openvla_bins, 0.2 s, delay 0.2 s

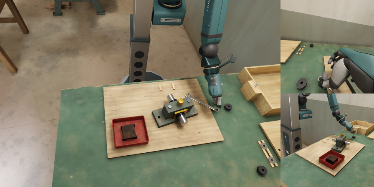R 357 38 783, 44 66 60, -30 74 -60, 20, tips 17 22 107, 17 72 107, 6 44 74. Base. Camera 725, 7 -57 -82

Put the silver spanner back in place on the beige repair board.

131 131 131 127 139 128 55 128 128 128 128 128 128 128 128 128 128 128 128
